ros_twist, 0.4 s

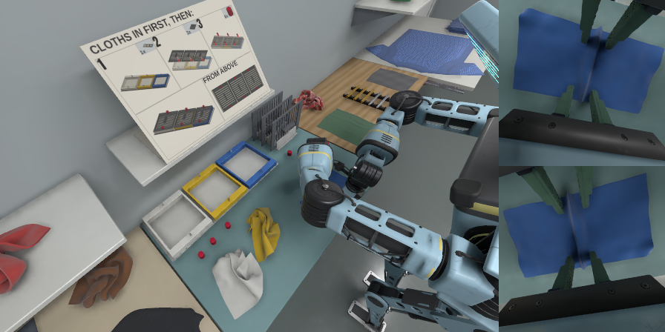R 403 49 16, 22 0 -97, 1 -100 0, 30. L 500 44 16, -23 0 -97, -1 100 0, 30. Base. Camera 280 601 821, 50 -41 -76, -71 -69 -9

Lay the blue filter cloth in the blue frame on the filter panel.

right_twist: {linear: {x: 0.002, y: 0.002, z: 0.000}, angular: {x: 0.00, y: 0.00, z: 0.00}}
right_gripper: {position: 0.024}
left_twist: {linear: {x: 0.000, y: 0.000, z: 0.000}, angular: {x: 0.01, y: 0.00, z: 0.00}}
left_gripper: {position: 0.023}
cmd_vel: {linear: {x: 0.000, y: 0.000}, angular: {z: 0.000}}
